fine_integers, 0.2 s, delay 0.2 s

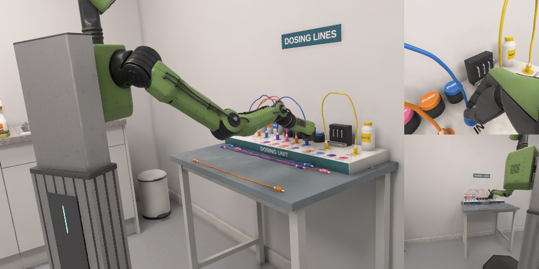R 686 -524 880, 66 10 -74, 15 -99 0, 0, tips 16 37 125, 17 53 126, 6 44 73, -10 40 65. Base. Camera -778 -853 1220, 85 49 -19, 48 -87 -9
68586,-52356,88017,-28731,-2242,-11066,0,1586,3727,12469,1697,5310,12610,604,4398,7279,-995,4018,6483,0,0,0

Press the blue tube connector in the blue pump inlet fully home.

68370,-52519,86765,-28745,-2237,-11042,0,1940,7200,10701,2365,1750,10545,605,4401,6847,-994,4019,6049,-9,0,6
